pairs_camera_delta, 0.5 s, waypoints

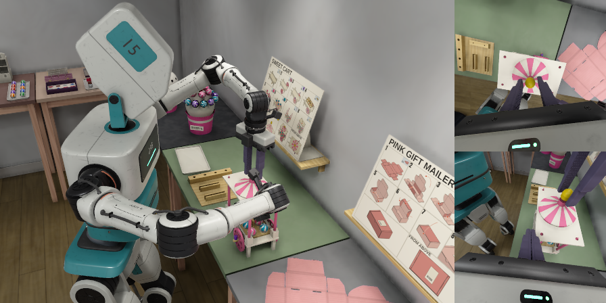R 51 188 1315, -28 26 92, 92 -19 34, 0. L 86 72 1382, -1 85 52, 67 39 -63, 40. Base. Camera 1054, 1 -85 -52

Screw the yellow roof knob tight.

R: position x=-1 y=+0 z=+0 grip=+5 | L: position x=+0 y=+0 z=-1 rotation rx=+0.0 ry=+1.7 rz=+1.1 grip=-40 | base forward=+0 left=+0 turn_left=+0.0
